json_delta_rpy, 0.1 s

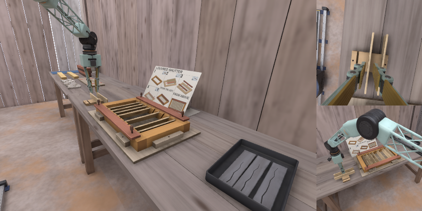R 851 595 93, 0 0 -100, 100 -1 0, 24. Camera 526 -575 388, 58 74 -34, 79 -61 3

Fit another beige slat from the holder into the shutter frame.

{"arm": {"position": {"x": -0.4, "y": -0.2, "z": -5.3}}}
